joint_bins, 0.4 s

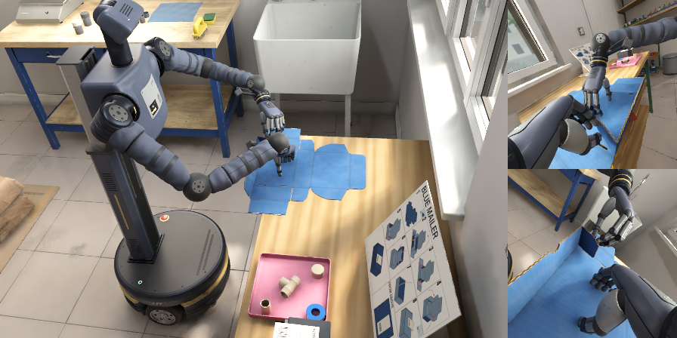R joints 49 13 -49 72 71 -74 -50, 556 6 797, 1 1 -100, 3 100 1, 61, tips 15 8 124, 21 85 125, 4 83 125, -12 85 122, -26 83 111. L joints 27 49 -38 107 83 -44 -11, 500 128 847, -1 -45 -90, -71 63 -31, 12, tips 15 -33 124, 21 -59 125, 4 -61 125, -12 -61 122, -28 -62 109. Torso joints 656. Base. Camera 742 -1330 1961, -16 74 -65, 99 14 -9

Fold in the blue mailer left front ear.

128 128 128 128 128 128 128 156 128 128 128 128 128 128 128 128 128 128 128 128 128 128 128 143 114 116 124 127 108 129 35 128 128 128 129 127 129 128 129 128 128 128 128 128 128 128 128 128 128 128
